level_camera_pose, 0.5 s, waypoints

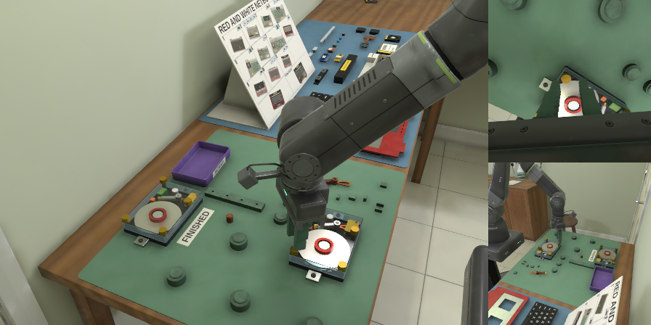R 82 552 531, 0 100 0, -24 0 97, 25. Base. Camera 616, -1 59 81, 100 2 0
R521638383500600500476500597025 B500500500

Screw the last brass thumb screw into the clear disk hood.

R530636402500600500409500541025
